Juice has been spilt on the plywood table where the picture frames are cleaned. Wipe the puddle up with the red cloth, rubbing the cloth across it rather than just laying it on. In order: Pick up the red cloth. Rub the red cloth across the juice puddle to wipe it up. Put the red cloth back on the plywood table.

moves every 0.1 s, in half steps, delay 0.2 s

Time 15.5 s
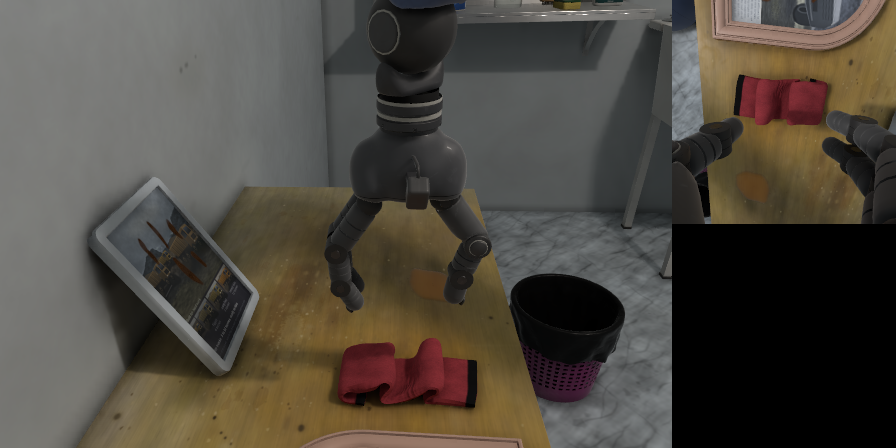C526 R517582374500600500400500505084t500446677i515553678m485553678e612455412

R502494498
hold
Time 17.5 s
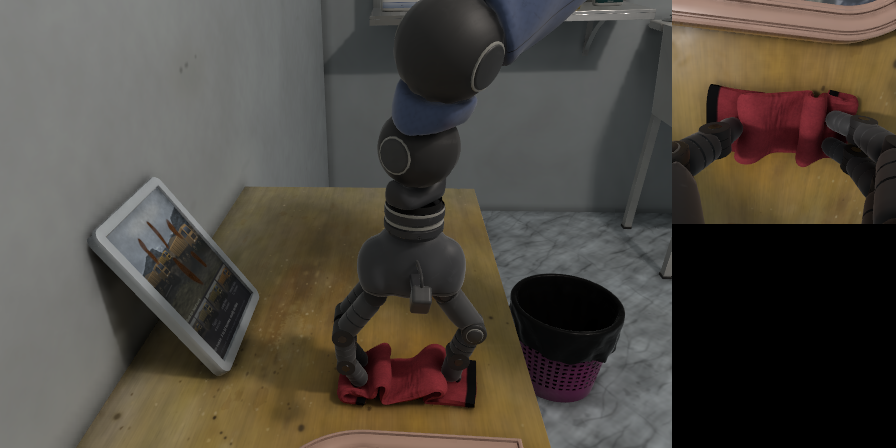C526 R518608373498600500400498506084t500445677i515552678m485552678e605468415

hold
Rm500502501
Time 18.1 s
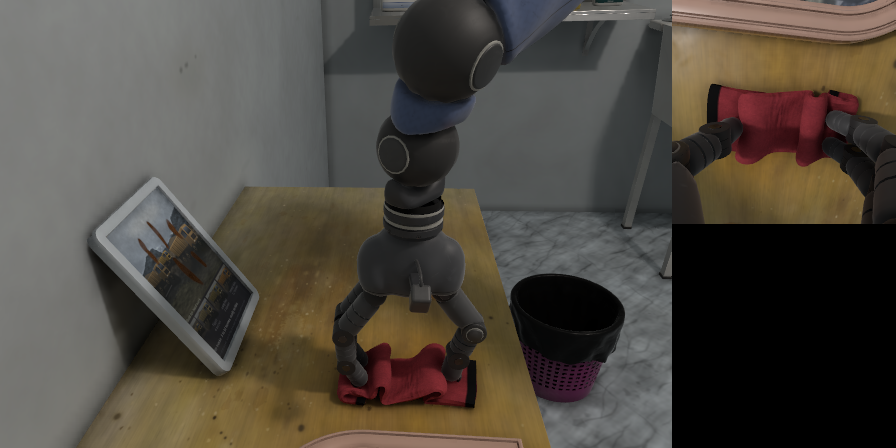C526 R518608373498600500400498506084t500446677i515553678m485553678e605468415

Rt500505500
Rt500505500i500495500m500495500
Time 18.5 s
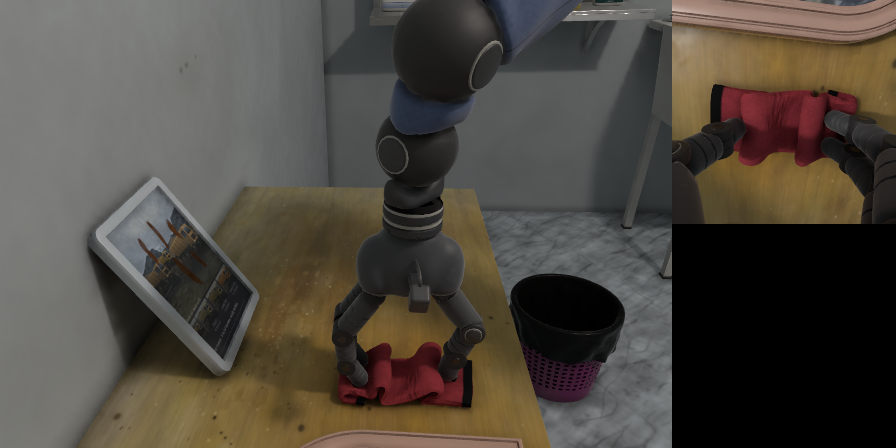C526 R517608373498600500400498506078t500450676i515551678m485551678e605468415

Rt500505500
Rt500505500i500495500m500495500
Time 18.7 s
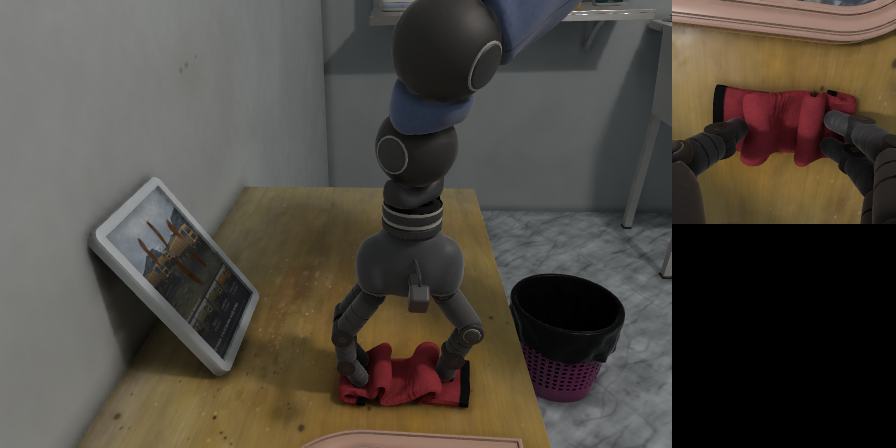C526 R517608373498600500400498506074t500453676i515550678m485550678e605468415

Rt500505500
Rt500505500i500495501m500495501
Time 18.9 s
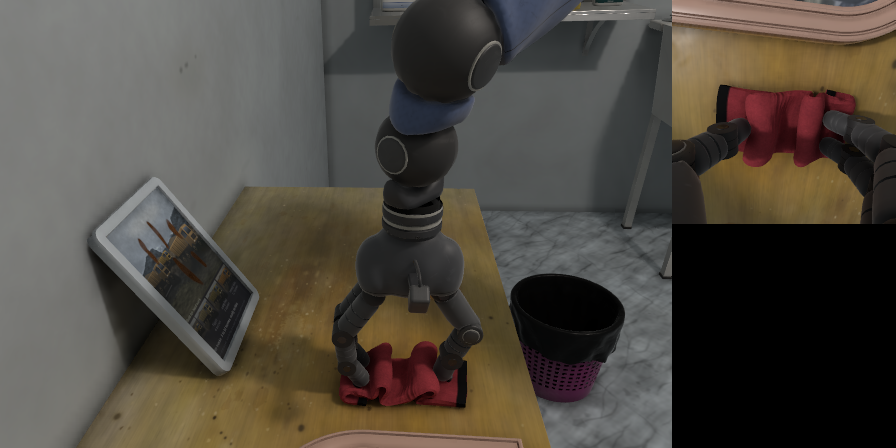C526 R517608373498600500400498506071t500456676i515549678m485549677e605468415

Rt500505500i500500501m500500501
Rt500505500
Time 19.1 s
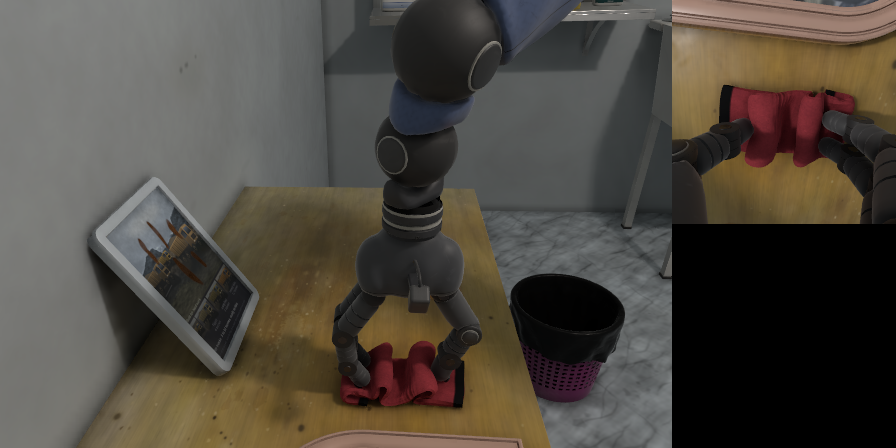C526 R517608373498600500400498505067t500458677i515548678m485548678e605468415

Rt500505500
Rt500505500
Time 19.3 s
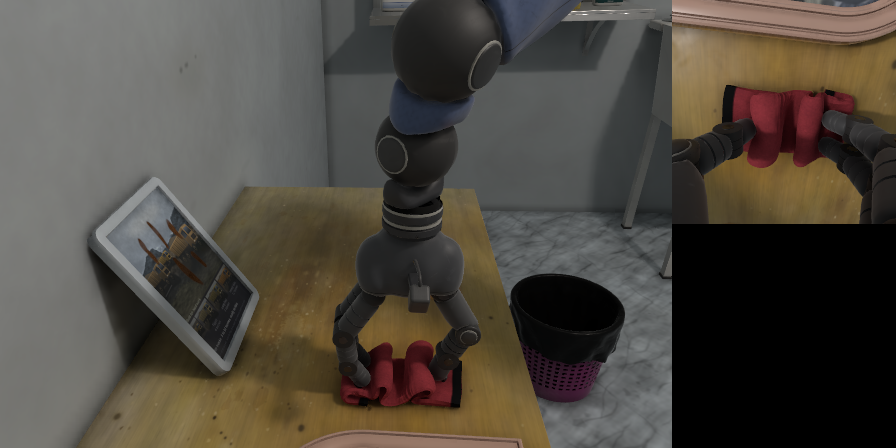C526 R517608373498600500400498505065t500461677i515549678m485549678e605468415

Rt500505500
Rt500505500
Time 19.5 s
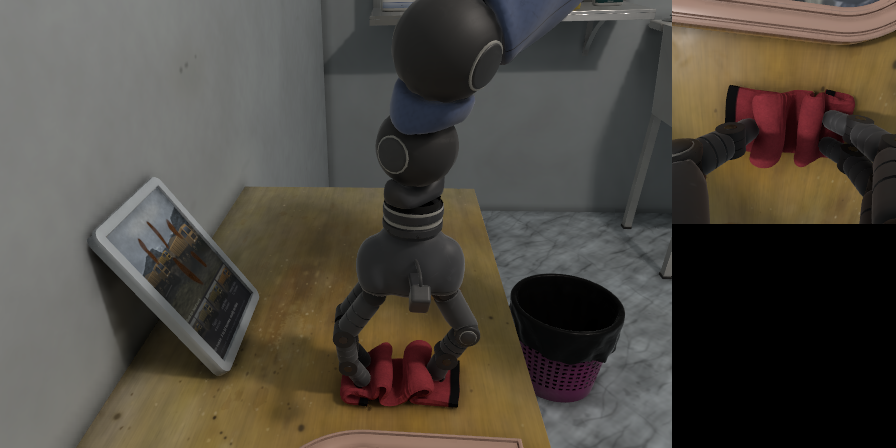C526 R518608373498600500400498505062t500464677i515549678m485549678e605468415

Rt500505500
Rt500505500
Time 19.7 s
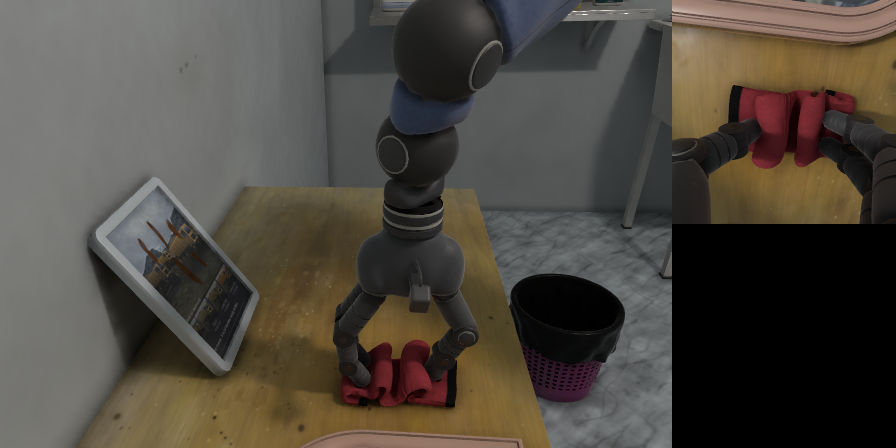C526 R518608373498600500400498505059t500467677i515549678m485549678e605468415

Rt500505500
Rt500505500
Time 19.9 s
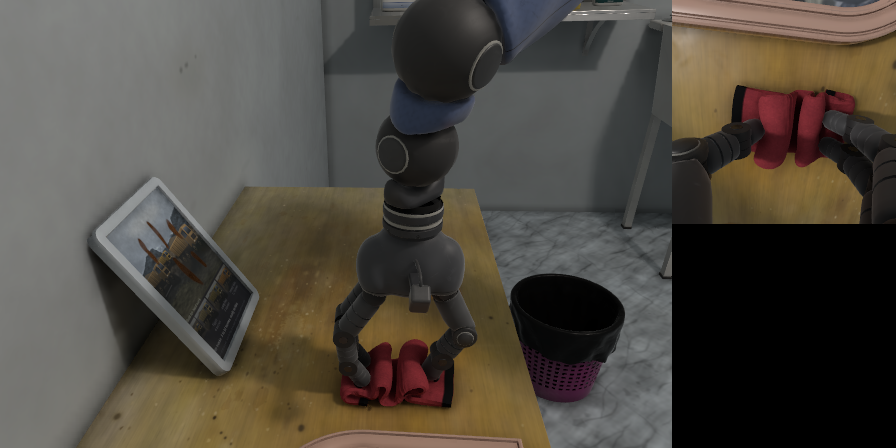C526 R518608373498600500400498505056t500470677i515549678m485549678e605468415

Rt500505500
Rt500505500
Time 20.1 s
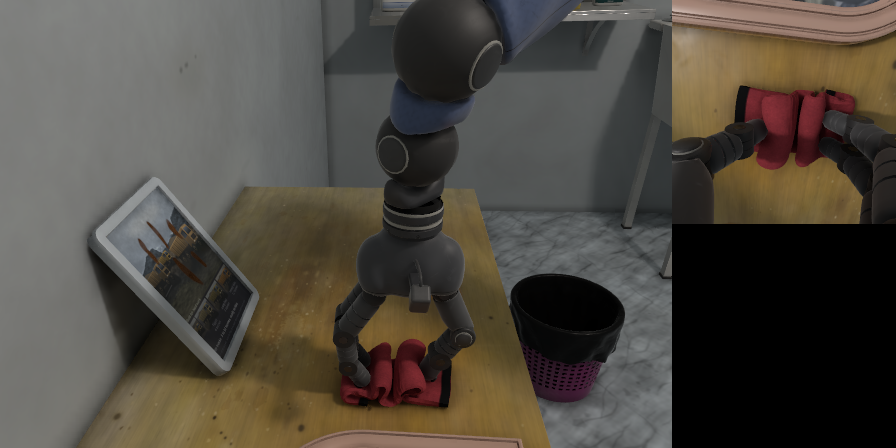C526 R518608373498600500400498505053t500473677i515549678m485549678e605468415

Rt500505500
Rt500505500
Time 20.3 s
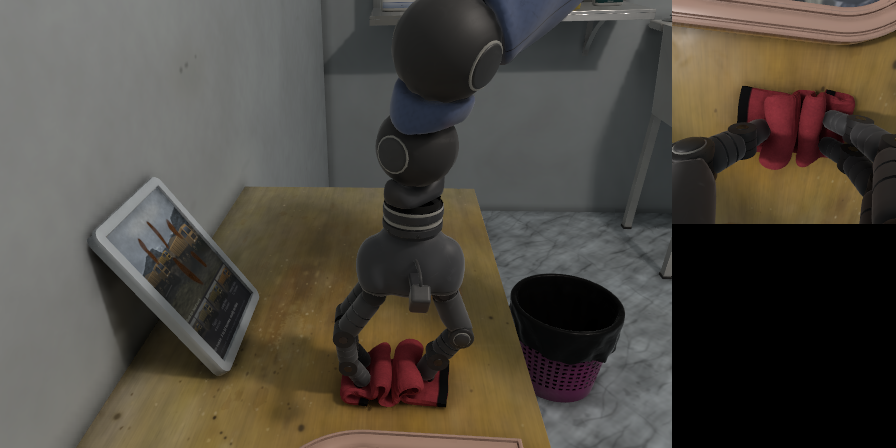C526 R518608373498600500400498505050t500476677i515549678m485549678e605468415

Rt500505500
Rt500505500
